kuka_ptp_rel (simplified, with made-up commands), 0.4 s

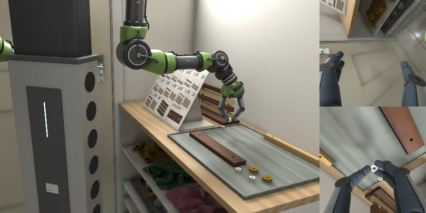R joints 50 -11 100 -25 -57 -138, 287 -529 92, 0 -1 -100, -11 99 -1, 7, tips 0 -12 145, 12 13 147, -12 11 146. L joints -9 -48 111 0 -53 -1, 236 194 66, 76 -13 -64, -63 11 -77, 126, tips 0 75 145, 12 -74 147, -12 -74 147. Torso joints 790. Base. Camera -929 -583 475, 92 27 -28, 29 -96 2

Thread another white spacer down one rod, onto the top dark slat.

R: PTP_REL {A1 -9.69, A2 7.03, A3 3.23, A4 -6.15, A5 -17.50, A6 10.58}
R: GRIP(0.0)
R: SET_thumb({thumb_x 0.0, thumb_y 2.1, thumb_z -0.2})
R: SET_index({index_x 0.0, index_y -1.4, index_z -0.8})
R: SET_middle({middle_x 0.0, middle_y -1.2, middle_z -0.3})
L: PTP_REL {A1 0.35, A2 -0.02, A3 -0.01, A4 0.09, A5 0.04, A6 -0.40}
